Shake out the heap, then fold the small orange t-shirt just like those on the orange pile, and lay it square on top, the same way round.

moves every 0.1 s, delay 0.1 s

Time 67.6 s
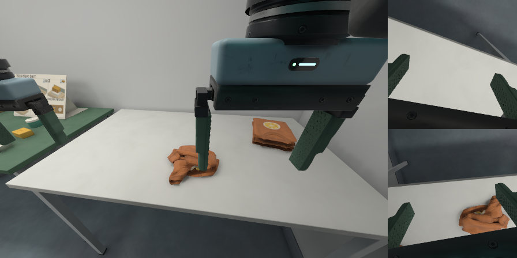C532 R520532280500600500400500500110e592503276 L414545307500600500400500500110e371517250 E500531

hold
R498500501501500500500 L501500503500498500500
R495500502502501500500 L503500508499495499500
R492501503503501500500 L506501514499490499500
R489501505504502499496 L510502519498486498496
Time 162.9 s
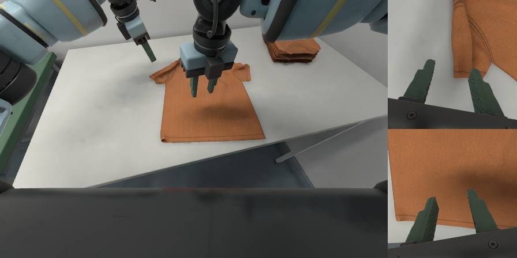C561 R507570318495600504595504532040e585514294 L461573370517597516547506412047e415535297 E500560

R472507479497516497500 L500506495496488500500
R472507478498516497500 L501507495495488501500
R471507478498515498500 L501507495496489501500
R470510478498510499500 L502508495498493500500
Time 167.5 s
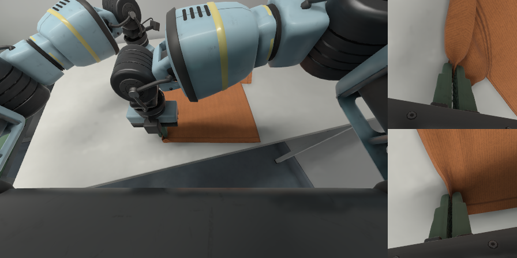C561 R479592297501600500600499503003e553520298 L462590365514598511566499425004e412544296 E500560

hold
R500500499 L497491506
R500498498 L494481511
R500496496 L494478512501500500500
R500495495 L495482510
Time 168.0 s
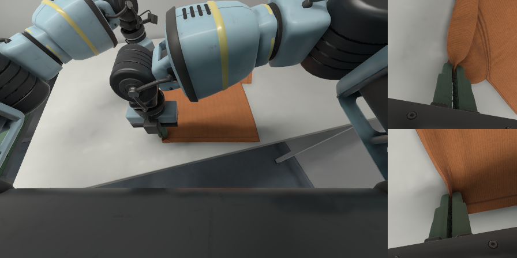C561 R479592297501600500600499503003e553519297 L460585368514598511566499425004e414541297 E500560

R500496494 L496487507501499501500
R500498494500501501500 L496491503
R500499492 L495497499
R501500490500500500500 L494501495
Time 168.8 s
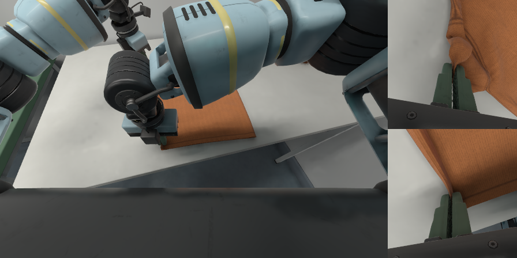C561 R479590289500600500600500502003e554517297 L456582366513598512567501425004e410539295 E500560

R502500484 L492505484
R502500484 L492506484
R502501485500498500500 L493505485500498500500
R501501486500495500500 L494504486500496500500
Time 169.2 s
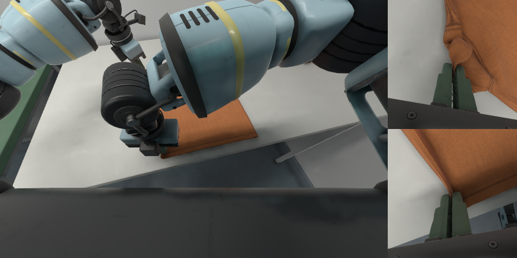C561 R480590282500600501600500502003e553516297 L453584359513598512567501426004e402541292 E500560

R501500486499494500500 L495504486500495500500
R501500486499494500500 L495504485500495500500
R501500486499494500500 L495504485500495500500
R501500485500494500500 L495504485500495500500
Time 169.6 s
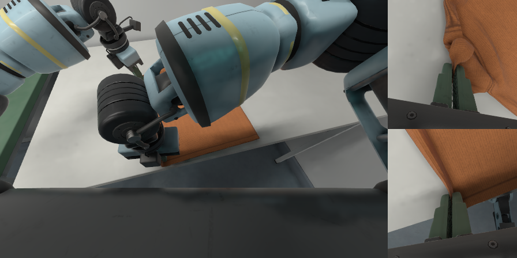C561 R480590277500600500599500511003e553516296 L451585352512598513572500430004e396543288 E500560

R501500486500495500500 L495504485500495500500
R502500486499495500500 L496503484500495500500
R502500486499494500500 L496503483500495500500
R502501487500494499500 L497504484500496501500
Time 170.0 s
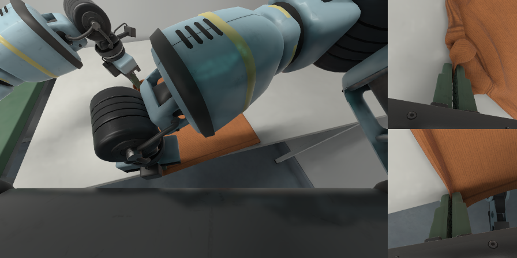C561 R481590271499600500598501519003e551515296 L449587345511598514576500435004e391544285 E500560

R501501492 L498503491500497501500
R500500497 L499501497
hold
hold
hold
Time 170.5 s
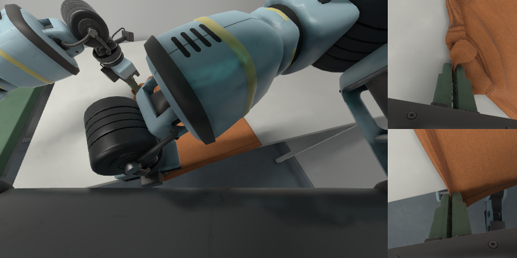C561 R481590268500600501597500523003e550515296 L448588341510599514578500438004e388545283 E500560

R500500500 L496499500502500499500
L492499500503501498500
L487499500504501497500
L484498500504501496500
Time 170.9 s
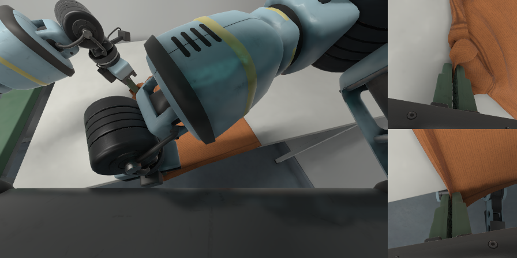C561 R481590268500600501597500523003e550515296 L446587341512598516578501437004e386545281 E500560

L483497500505502495500
L483497500505502495500
L485498500505501496500
R500500499499500500500 L487498501505501497500
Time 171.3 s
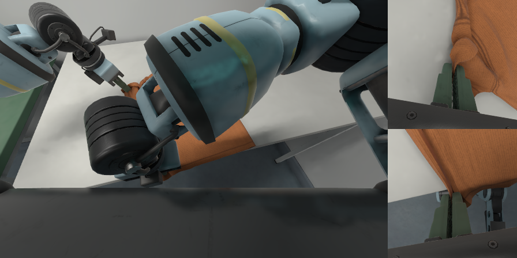C561 R481590268500600501597500523003e550515296 L439586341520596522576499435004e379546274 E500560

L489498501504501498500
L492498501
L495499501
L497500502501500500500
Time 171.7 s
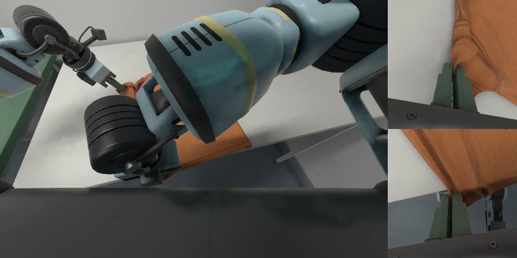C561 R481590268500600501597500523003e550515296 L436585340523594525575500434004e375546270 E500560

hold
hold
L497502503501499500510
L496503505501499500516
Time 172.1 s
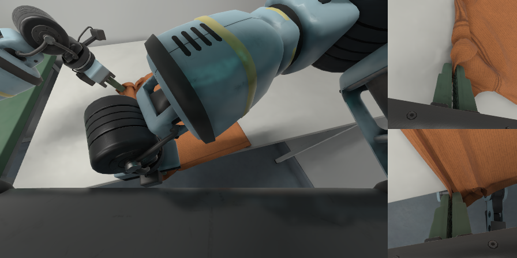C561 R481590268500600501597500523003e550515296 L436586341523594525574499433004e375546270 E500560

L496503505
L498502504501499500510
L498502503
L497501502500500501500
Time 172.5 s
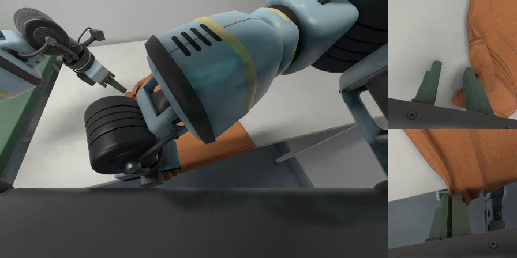C561 R481590268500600500597500523003e550515296 L434587343523594526575500434030e375547269 E500560

L497498501498500503500
L497495501496500504505
L497492500495500504500
L498488500495500504500
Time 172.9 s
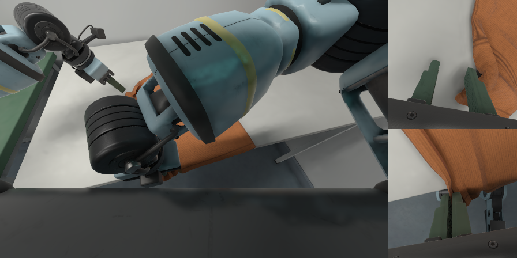C561 R481590268500600500597500523003e550515296 L433586343519596523576501434035e376546271 E500560

L498484499495500505500e507488509
L498481499495500505505e508485510
L497479499494500505500
L497479499495500504500
